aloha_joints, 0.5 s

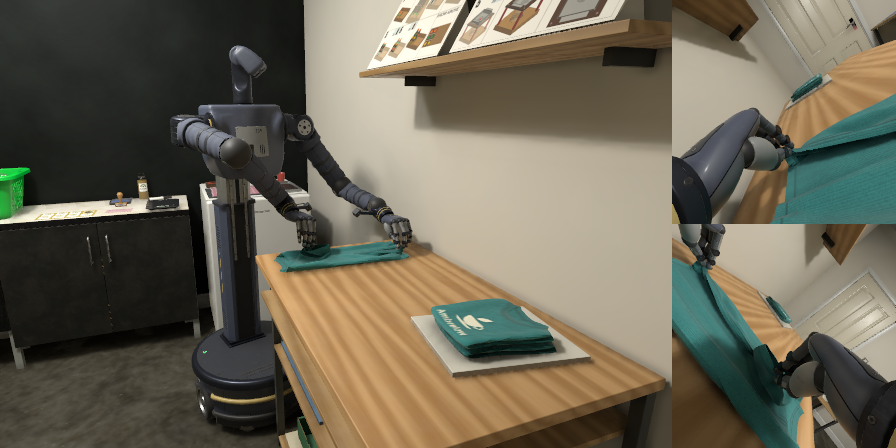R joints 83 -6 -133 108 -164 100 -54, 455 42 858, 50 -12 -86, 86 16 48, 0, tips 14 39 124, 22 48 125, 3 48 126, -12 47 121, -28 49 109. L joints 2 38 -12 93 41 -14 -2, 597 314 841, 58 -15 -80, -79 15 -59, 0, tips 14 -46 123, 22 -53 127, 1 -50 126, -12 -47 122, -28 -49 109. Torso joints 726. Base. Camera 1651 -671 1300, -80 55 -26, 57 82 -1
[0.043, 0.658, -0.212, 1.630, 0.716, -0.250, -0.038, 0.00, 0.014, -0.046, 0.123, 0.022, -0.053, 0.127, 0.001, -0.050, 0.126, -0.012, -0.047, 0.122, -0.028, -0.049, 0.109, 1.441, -0.105, -2.327, 1.878, -2.864, 1.753, -0.936, 0.00, 0.014, 0.039, 0.124, 0.022, 0.048, 0.125, 0.003, 0.048, 0.126, -0.012, 0.047, 0.121, -0.028, 0.049, 0.109, 0.726, 0.000, 0.000, 0.000]

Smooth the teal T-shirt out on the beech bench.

[0.033, 0.670, -0.248, 1.595, 0.744, -0.142, -0.050, 0.00, 0.020, -0.081, 0.101, 0.019, -0.028, 0.114, 0.005, -0.038, 0.119, -0.012, -0.048, 0.122, -0.028, -0.050, 0.109, 1.416, -0.170, -2.407, 1.818, -2.861, 1.758, -0.863, 0.00, 0.020, 0.078, 0.102, 0.018, 0.026, 0.114, 0.006, 0.035, 0.119, -0.012, 0.047, 0.121, -0.028, 0.049, 0.109, 0.727, 0.000, 0.000, 0.000]
